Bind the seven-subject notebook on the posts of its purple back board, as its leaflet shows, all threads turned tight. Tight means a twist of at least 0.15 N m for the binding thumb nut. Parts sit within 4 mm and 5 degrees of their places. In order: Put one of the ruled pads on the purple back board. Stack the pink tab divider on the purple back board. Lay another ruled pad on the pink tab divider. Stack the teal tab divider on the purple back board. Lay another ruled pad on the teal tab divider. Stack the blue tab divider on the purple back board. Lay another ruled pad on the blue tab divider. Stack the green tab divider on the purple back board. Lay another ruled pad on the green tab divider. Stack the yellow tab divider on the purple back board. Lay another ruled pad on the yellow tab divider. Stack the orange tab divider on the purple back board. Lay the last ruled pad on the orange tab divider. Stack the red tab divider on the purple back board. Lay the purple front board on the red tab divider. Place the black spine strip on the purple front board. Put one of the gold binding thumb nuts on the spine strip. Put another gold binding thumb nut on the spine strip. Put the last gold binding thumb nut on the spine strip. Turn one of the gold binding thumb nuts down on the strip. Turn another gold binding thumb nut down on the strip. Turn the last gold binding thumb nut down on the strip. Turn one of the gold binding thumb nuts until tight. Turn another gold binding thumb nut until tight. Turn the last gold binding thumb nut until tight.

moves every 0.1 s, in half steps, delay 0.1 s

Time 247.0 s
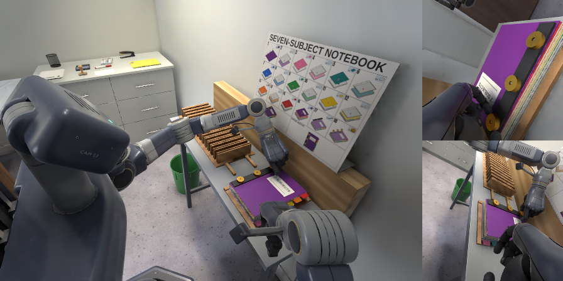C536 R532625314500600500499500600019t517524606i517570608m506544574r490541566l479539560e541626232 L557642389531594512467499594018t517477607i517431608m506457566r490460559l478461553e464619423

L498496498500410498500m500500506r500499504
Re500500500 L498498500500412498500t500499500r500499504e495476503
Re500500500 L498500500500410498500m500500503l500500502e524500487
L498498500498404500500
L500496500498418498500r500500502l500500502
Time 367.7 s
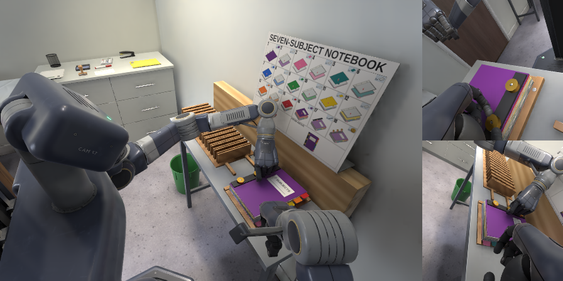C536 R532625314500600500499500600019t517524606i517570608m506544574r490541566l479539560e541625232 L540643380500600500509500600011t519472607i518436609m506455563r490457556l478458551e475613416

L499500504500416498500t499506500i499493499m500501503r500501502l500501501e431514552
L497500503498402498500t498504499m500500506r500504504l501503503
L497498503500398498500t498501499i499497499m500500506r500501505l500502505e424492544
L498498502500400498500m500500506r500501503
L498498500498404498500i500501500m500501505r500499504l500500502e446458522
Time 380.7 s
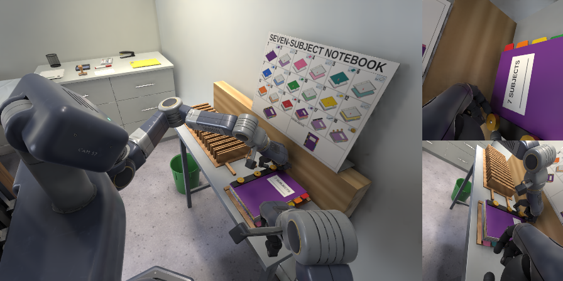C536 R532625314500600500499500600019t517524606i517570608m506544574r490541566l479539560e541625231 L556642389507594533402500521014t517474606i517432608m507456574r490460566l479461559e463601423

L498500498500504500500t500498500i500505500
L498500500500506500500t500503500i501505500
L498498500500510500500t500502500i500501500
L498500500500526500500t501496498i501504497m500500499r500500499
L498500500500544500500t501489496i502509495m500500497r500500497l500500498
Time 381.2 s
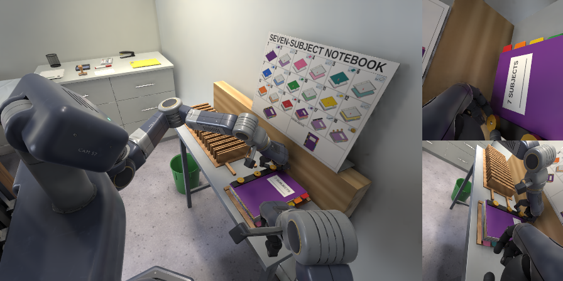C536 R532625314500600500499500600019t517524606i517570608m506544574r490541566l479539560e541625231 L557642389509594533404500529013t517474606i518437608m507456574r490460566l479461559e462603424

L496498499500564500500t501490497
Re500500500 L496498499500580500500m500500497r500500497l501500497e490548510
L498498500500586498500t501491496i502511495m500500497r500500497
L498498500500588498500t501489495i502512494m500500497r500500497l501499498
L498500500500590500500m500500497r500500497l500500498e545526473
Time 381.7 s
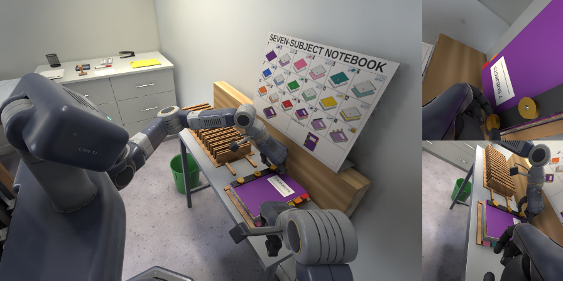C536 R532625314500600500499500600019t517524606i517570608m506544574r490541566l479539560e541625231 L557642388528594519444500583009t517471606i519437608m507456570r490460562l480461556e462616425

L498500500500594500500m500500497r500500497l500500498
L498500500500594500500m500500497l500500498
L498500498500562500500i502513493m500500497r500499498l500499498
hold
Lt502489494m500499498r499499498l500499499
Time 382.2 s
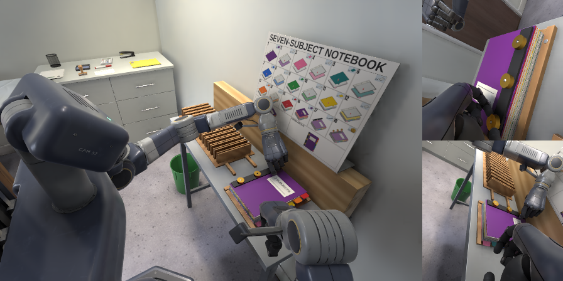C536 R532625314500600500499500600019t517524606i517570608m506544574r490541566l479539560e541625231 L557642387534594496511501599009t517471606i519437608m507456565r491460558l479460553e474616416

hold
Lt502491495i501510495r500499499l500499499
Lt500497498i500504498l501500500
Lt500501500i500499500m500501501r501500501l500501501
L498498500500492500500t500502500i501498500l500501501
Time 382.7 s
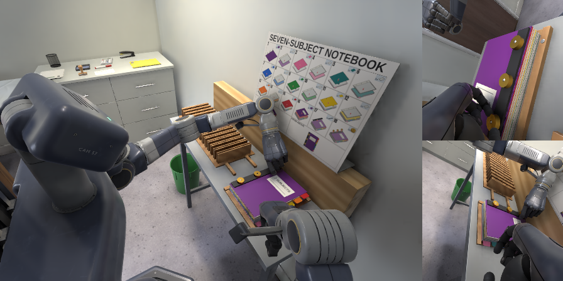C536 R532625314500600500499500600019t517524606i517570608m506544574r490541566l479539560e541625231 L557642387534594496512500599010t517471606i518437607m507455563r490458557l479459552e475616416

L498498500500482498500t500504501i500497500e484500515
L498500500502452498500t500505501i500496500
L498500502502420500500t500505501i499495500m500500504r499501502l501501502
L498498502500408500500t500502499m500500506l500501504e440492540
L498496502498408498500t500500499i499498500m500501507r499501506l500501503
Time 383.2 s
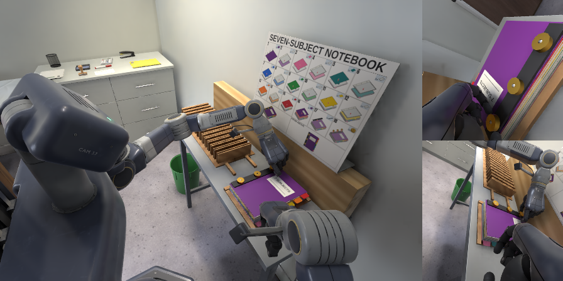C536 R532625314500600500499500600019t517524606i517570608m506544574r490541566l479539560e541625231 L557642388530594515459499591019t517477607i518430607m507456568r490460559l479461554e463616424

L498498502498410498500m500500506
L498498500500412498500l500500502
L498498500500414498500r500500502e514472491
L500498500498410498500r500500502e538494478
L500498500498424498500l501500502
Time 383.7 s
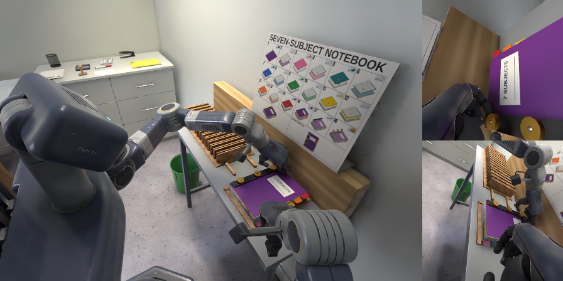C536 R532625314500600500499500600019t517524606i517570608m506544574r490541566l479539560e541625231 L556642389510594533405500530018t517477607i517430607m507456574r490460565l478461557e463608424

L498496500500462500500
hold
Ll500500501
L498500500
Lt501495500i500505500
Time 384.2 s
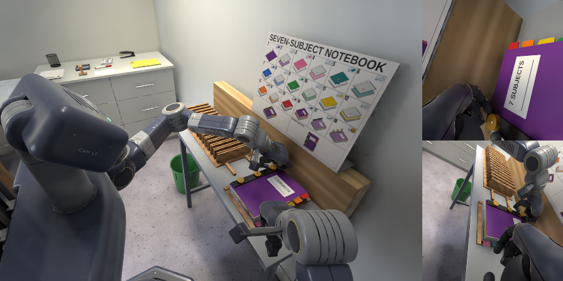C536 R532625314500600500499500600019t517524606i517570608m506544574r490541566l479539560e541625231 L556642389505594534401500513018t517477607i517430607m507456574r490460566l479461559e466606422

hold
L498500500500502500500i500505500
Lt500498500i500505500
L498498502500504500500t500503500
L498498502500506500500t500502500i500501500
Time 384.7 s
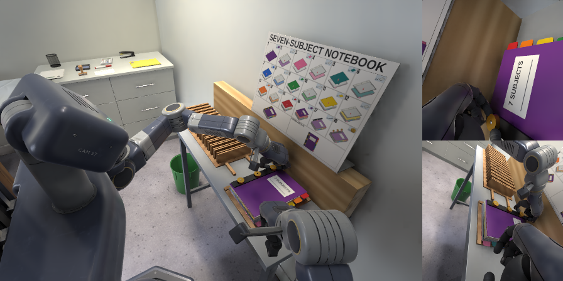C536 R532625314500600500499500600019t517524606i517570608m506544574r490541566l479539560e541625231 L556642389505594534401500515011t517473607i518436608m507456574r490460566l478461559e466607422

L498500500500516500500t500496498i501504498m500500499r500499499l500500499
L498500500500534500500t501490496i502509495m500500497r500500497l501500497
L498500500500554500500t501489495i502511494e474516517
L496498499500572500500i502510495m500500497r500500497l501499497
L496498499500584500500t501489495i502512494m500500497r500500497l501499498
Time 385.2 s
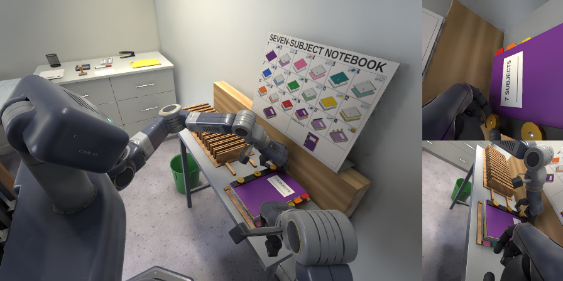C536 R532625314500600500499500600019t517524606i517570608m506544574r490541566l479539560e541625231 L557642389515594531411499546010t517471606i518437607m507456571r490460563l479461557e462609425

L498498500498588500500m500500497l500500498e505546497
L498498500500590500500m500500497r500500497l500500498
L498498500500594498500m500500497l500500498
L498500500500598498500
L496500499500592500500m500500497r500499498l500499498e564474453
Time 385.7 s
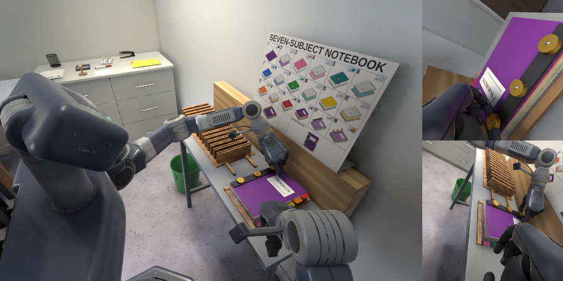C536 R532625314500600500499500600019t517524606i517570608m506544574r490541566l479539560e541625231 L557642388533594508478500597009t518471606i518437608m507456566r490460559l479460553e466619422

L497498497500558500500
hold
Lm500499498r500499499l500499499
hold
Lt501492497i502510495m500499499
Lt500497499i500503499m500501501
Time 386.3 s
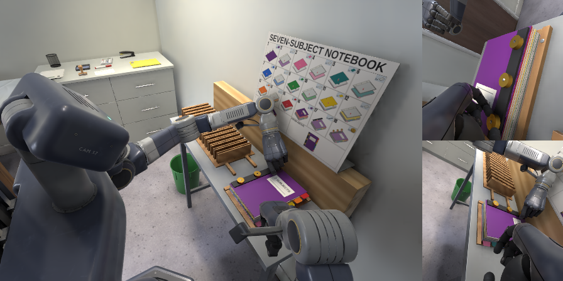C536 R532625314500600500499500600019t517524606i517570608m506544574r490541566l479539560e541625231 L557642387534594495513500599009t517471606i518437608m507455563r490459557l478458551e475615416

L498500500500496500500t500501500i500499500r500501501l500501501
L498500500500492500500t500502500i500498500
L498500500500480500500t500504501i500497500
L498500500502446500500t500505500i500496500e458508533
L498498502502416498500t499505500i499495500m500500505r500500502l501501502
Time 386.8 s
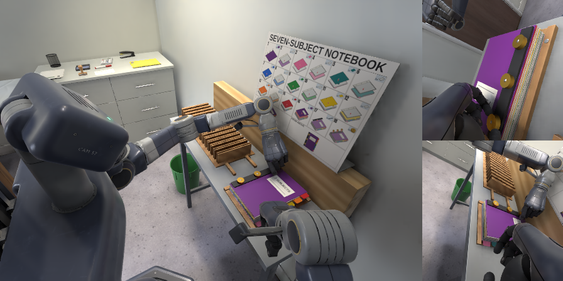C536 R532625314500600500499500600019t517524606i517570608m506544574r490541566l479539560e541625231 L557642387534594500499500600013t517474607i518434608m507456563r490460558l478459552e470617420

L498496502500406498500t499502499m500500506r500499505l501502503e440492540
L498498502498408498500m500500506l501501505
L498498500500412498500t500499500m500500506r500500503e474458515
L498498500500414498500r499500502l500500503
L498498500498412498500r499500502e519480488
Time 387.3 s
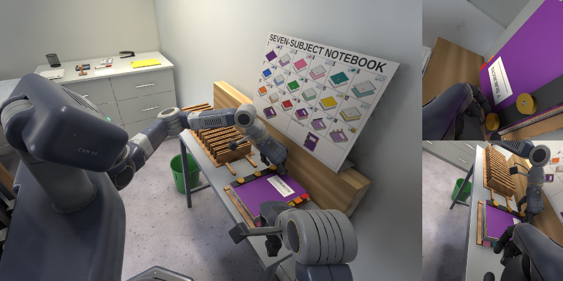C536 R532625314500600500499500600019t517524606i517570608m506544574r490541566l479539560e541625231 L557642389521594527424499564018t516477607i517430608m507457572r491459563l479461557e459608426

L498500500498406500500m499500501r500500502l500500502e545498473
L500498500500416500500r500500502
L500496500500454498500t502499499m500500501
L498498500500486498500
hold
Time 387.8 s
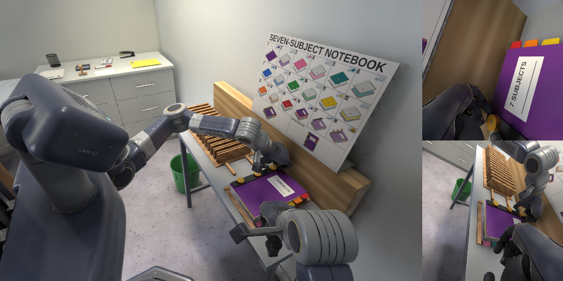C536 R532625313500600500499500600019t517524606i517570608m506544574r490541566l479539560e541625231 L556642389503594534400500507018t516477607i517430608m506457574r490459565l479461559e467606421

hold
Lt500495500i500505500
L498500500500502502500i501505500
Li501505500
L498500500500502500500i500505500
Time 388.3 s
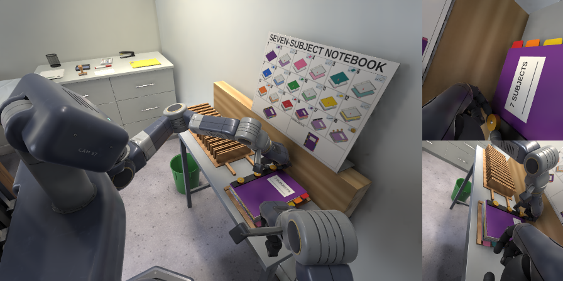C536 R532625314500600500499500600019t517524606i517570608m506544574r490541566l479539560e541625231 L556642389502594534400500507012t517473606i517434608m506457574r490459566l479461560e467606421

L498498500500506500500t500503500i501505500
L498498500500512500500i501505500
L498500500500526500500t500496498i501504498m500500499l500500499
L496500499500544500500t501490496i501508495m500500497r500500497l501500497
L494500499500564500500t501486495i502512493
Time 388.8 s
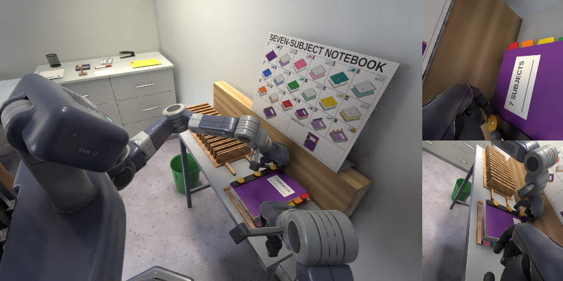C536 R532625314500600500499500600019t517524606i517570608m506544574r490541566l479539560e541625231 L557642389506594534402500518012t517474606i518438608m507457574r490459566l479461559e466608422

L497500497500580500500m500500497r500500497e474540517
L497500497500588500500t502487495i503515493m500500497r500500497l501500498
L496500499498590500500m500500497l501500498
L498500500498590500500m500500497r500500497l500500498
L496500499500592500500i502515492m500500497r500500497l500500498e545512471
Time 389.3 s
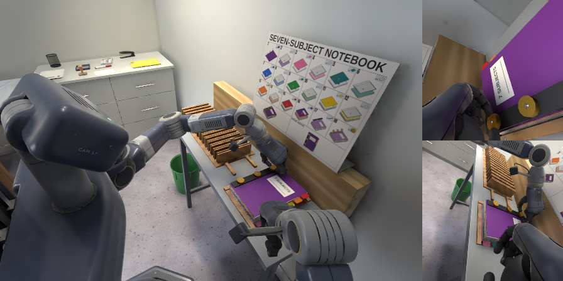C536 R532625314500600500499500600019t517524606i517570608m506544574r490541566l479539560e541625231 L557642388529594518446500584009t517471607i519437608m507456569r490459561l479461555e464620424

L496500499500592500500
L498502500500588500500m500500497r500499497l500499498
L498500498500556500500
L498500500500520500500
L496500499m500499498r500499499l500499499
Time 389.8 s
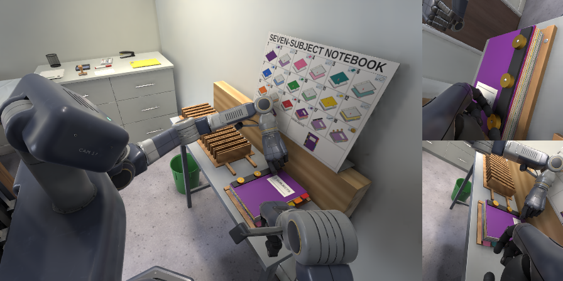C536 R532625314500600500499500600019t517524606i517570608m506544574r490541566l479539560e541625231 L557642387534594496511500599009t517471607i518437608m507456565r490459557l479460552e475618415

hold
Lt501490496i502512494
Lt501496498i501505498m500500501
L496500499502496500500t500501500i500499500m500501501r500501500l500501501
L498500500500492500500t500502500i500498500m500501501e492496506
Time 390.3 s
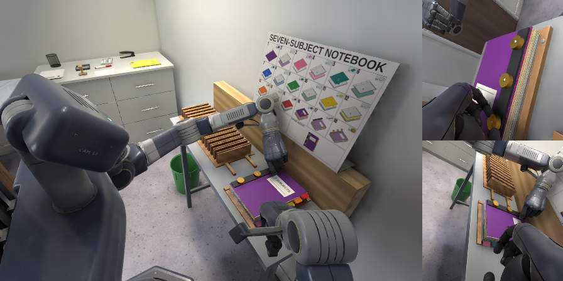C536 R532625314500600500499500600019t517524606i517570608m506544574r490541566l479539560e541625231 L557642387534594495513500599009t517471607i518437608m507455563r490458557l478459551e476618415

L498500500500482500500t500504501i500497500
L498500500502452498500t500505501i499496500
L498502502502420498500t500506500i499494499m500500504r500501502l501501502
L498498502500406498500t500502499m500500506r500501506l501502503e442504540
L498496500498404498500i500498500m500500506l501501505
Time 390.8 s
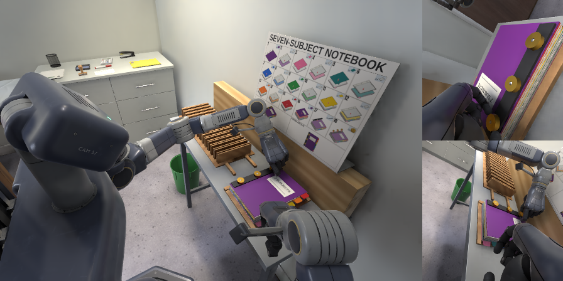C536 R532625314500600500499500600019t517524606i517570608m506544574r490541566l479539560e541625231 L557643388533594509476499597017t516477608i517432608m507456565r490459557l478460553e467620421

L498498500498408498500m500500506
Re500500500 L498498500498414498500r500500502e497478503
Re500498500 L498498500498412500500r500500502l500500502e524500485
L500498500500406500500r500500502
L500498500500424498500m500500501r500500502
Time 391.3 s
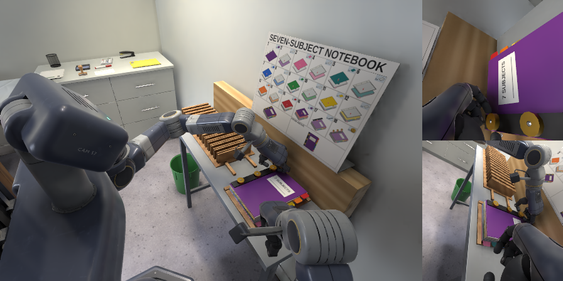C536 R532625314500600500499500600019t517524606i517570608m506544574r490541566l479539560e541625231 L556643389515594531410500544018t516477607i517430608m507457573r490460564l479461558e463616424

L498498498500462498500l500499501
hold
hold
L498498502
hold
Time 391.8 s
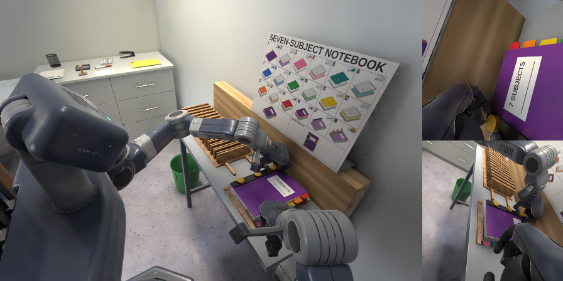C536 R532625314500600500499500600019t517524606i517570608m506544574r490541566l479539560e541625231 L556642389504594534401500511018t516477607i517430608m507457574r490460566l478461559e468613421

Lt501496500i500505500
Lt501495500
L498500500500502500500i501505500
Li501505500
L498500500500504500500t500503500i501505500
L498500500500506500500i500503500
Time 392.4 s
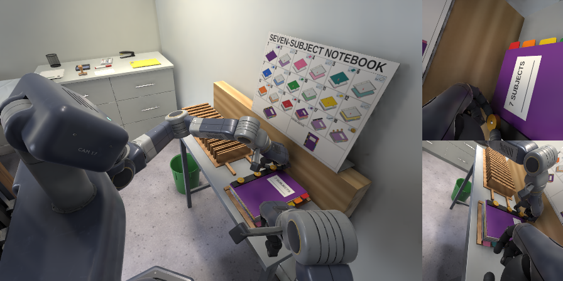C536 R532625314500600500499500600019t517524606i517570608m506544574r490541566l479539560e541625231 L556642389504594534401500512011t517473607i518436608m507457574r490460566l478461559e468613421

L498500502500510500500t500496498i500504498m500500499l500500499
L496500501500526500500t501489496i502509495m500500497r500500497l500500497
L496500499500544500500t501486495i502512493l501500497
L496500499500564500500m500500497r500500497
L498500500500580500500t502487495i503514493m500500497r500500497l501499498
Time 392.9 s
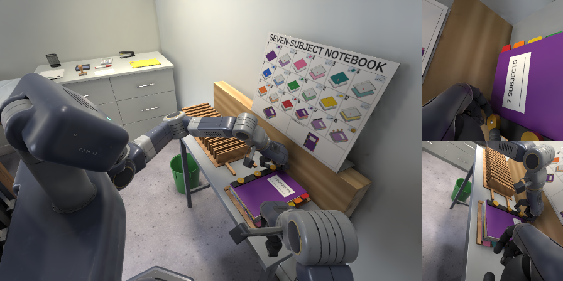C536 R532625314500600500499500600019t517524606i517570608m506544574r490541566l479539560e541625231 L557642389511594533405500532009t517472606i518438607m507457572r490460563l479461557e465616423

L498500500500588500500m500500497l500500498
L498500500500588500500t502487494m500500497r500500497l500500498
L496500499500588500500i502515492m500500497r500500497l500500498e524510483
L496500499500588500500
L496500499500588500500m500500497r499499498l500499498
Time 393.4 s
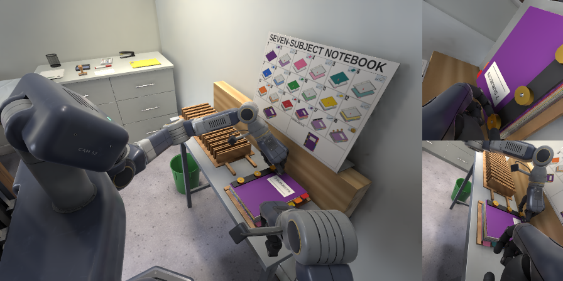C536 R532625314500600500499500600019t517524606i517570608m506544574r490541566l479539560e541625231 L557642388531594515458500591009t516471607i519437608m507456567r491460559l479460554e465623422

L496500499500582500500
L496500499500550500500
L496500499500518500500m500499498r500499499l500499499
hold
hold
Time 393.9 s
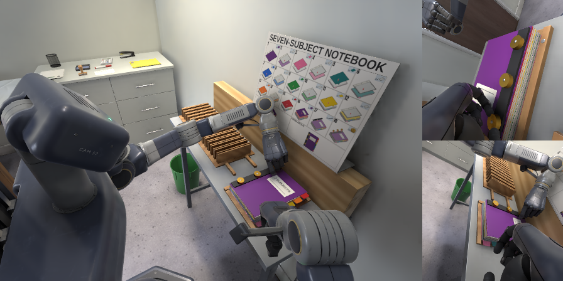C536 R532625314500600500499500600019t517524606i517570608m506544574r490541566l479539560e541625231 L557642387534594495513501599009t516471607i519437608m507456564r490459557l478459552e476620414

L498498500500500500500t503487494i501514493r500499499l500500499
hold
Li502515492r500498499
hold
Lt503489495i503513493
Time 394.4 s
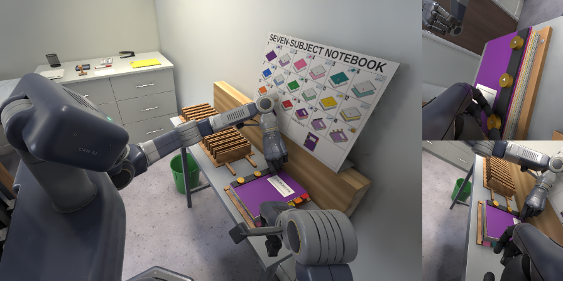C536 R532625314500600500499500600019t517524606i517570608m506544574r490541566l479539560e541625231 L557642387534594494513501599009t517471607i518437608m507455563r490457556l478458551e477620414

L498500500500498500500t501495498i501506498r500501500
L498500500502496498500t500501500i500499500
L496502501502492498500t499502500i499498500
L498502502500484500500t499503500i499497500
L498502502500458500500t499504500i499496500
L500500502500426500500t500505500i499493500m500501504r500501502l501502502
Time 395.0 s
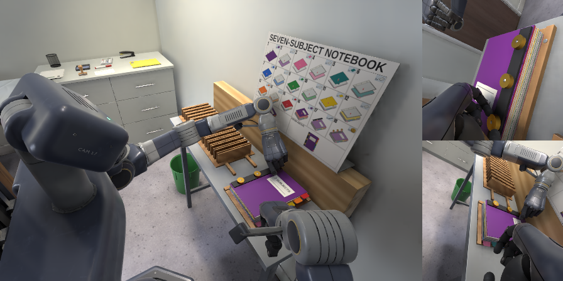C536 R532625314500600500499500600019t517524606i517570608m506544574r490541566l479539560e541625231 L557642387534594498507500600012t516473607i518436608m507455563r490458556l478458551e475621415

L498498502500410500500t501503499m500502507r500502506l501502505e448510537
L498498500500406500500t501501499i500498499m500502507l500501504
L498496498500406498500m500500506l500501503
L498496498498406498500m499499505r500500502l500500502
L498498500498406500500r500500502
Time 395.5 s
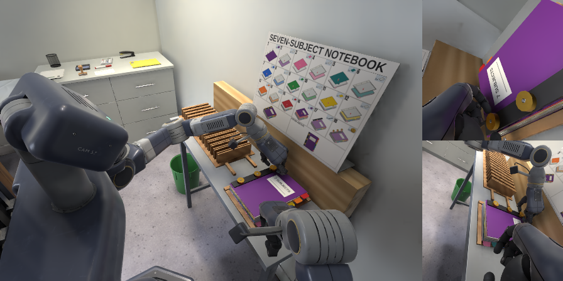C536 R532625314500600500499500600019t517524606i517570608m506544574r490541566l479539560e541625231 L557642389522594526426499567018t517477606i517430607m507457571r490460562l478461555e463621424

L498500500500410500500r500500502l501500502e530456484
L498498500500438498500r500500502
Lr500500502l500500502
L498498502500496500500r500500502l500500502
hold
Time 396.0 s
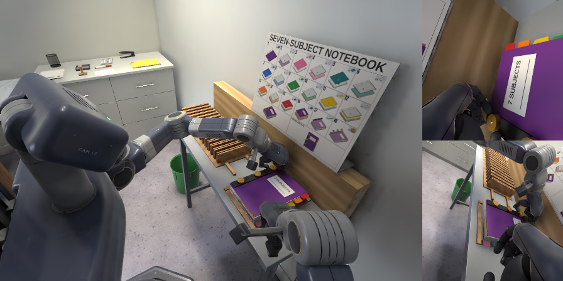C536 R532625314500600500499500600019t517524606i517570608m506544574r490541566l479539560e541625231 L556642389507594534402500519018t517477606i517430607m506457574r490460565l479461558e467615422

L498500500500500500500t500498500i500502500
Lt501495500i501504500
L498500500500502500500i501504500
Li500504500
L498500500500502500500t500498500i500504500
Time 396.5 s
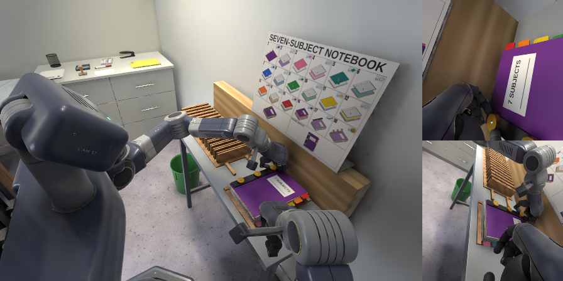C536 R532625314500600500499500600019t517524606i517570608m506544574r490541566l479539560e541625231 L556642389507594534402500519013t517473606i518434607m506457574r490460566l479461559e467615422

L498498500500506500500t499503500i500504501
L498498500500508500500i500504501
L498500500500522500500t500499499i500501499
L498500500500542500500t501492498i501506497m500500498r500500498l500500498e481514512
L496500499500562500500t501487496i502510494m501500497r500500497e474514515
